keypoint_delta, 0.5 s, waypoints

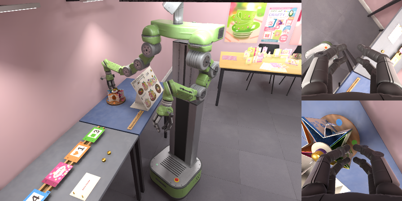R -435 843 1628, 8 99 -12, -52 14 84, 6, tips 18 -11 146, 18 11 147, -18 10 147, -18 -12 147. L 31 705 817, -22 94 -25, -92 -28 -27, 24, tips 19 20 147, 18 -20 146, -18 -20 146, -18 20 146. Base. Camera 952, -2 53 85, 100 4 0

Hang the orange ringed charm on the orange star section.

R499478504493503517490499503t500500500i500500500m500500500r500501500 L500500500496498500505501502t500501499i500500500m500500500r500500499 B500500500
